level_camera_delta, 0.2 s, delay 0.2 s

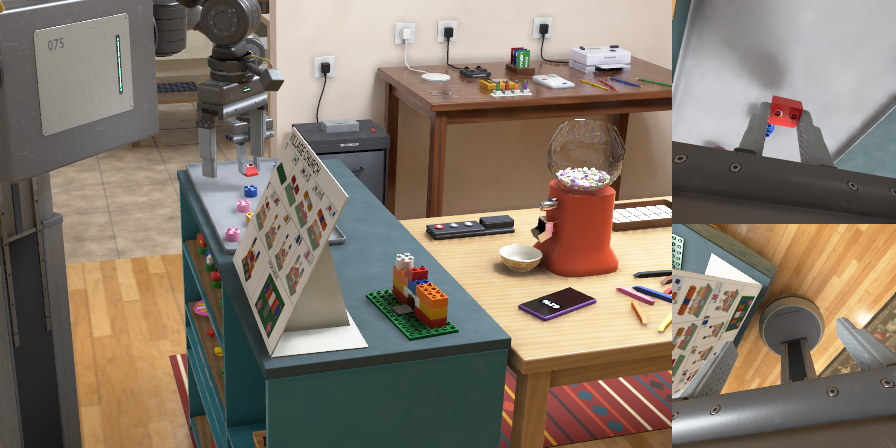R -144 440 1413, 0 100 0, -51 0 -86, 110. L -199 741 2308, 0 100 0, 83 0 56, 30. Base. Camera 803, 1 36 93, 100 -2 0

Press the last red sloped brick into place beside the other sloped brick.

R500500500 L540464428500502500470 B500500500
